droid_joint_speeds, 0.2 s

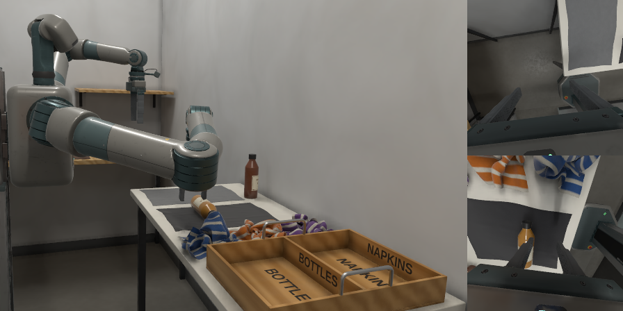R joints 75 51 -67 128 -89 93 -12, 476 -190 91, 2 21 -98, -100 3 -1, 61. L joints -6 124 17 119 124 -82 33, 423 428 281, 0 0 -100, 0 -100 0, 128. Torso joints 609. Base. Camera 32 -1506 445, 40 90 -16, 92 -40 4

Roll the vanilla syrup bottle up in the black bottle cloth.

[-0.02, 0.04, -0.13, 0.22, -0.11, 0.21, 0.18, 0.56, 0.00, 0.00, 0.00, 0.00, 0.00, 0.00, 0.00, 0.00, 0.000, 0.000, 0.000, 0.00]
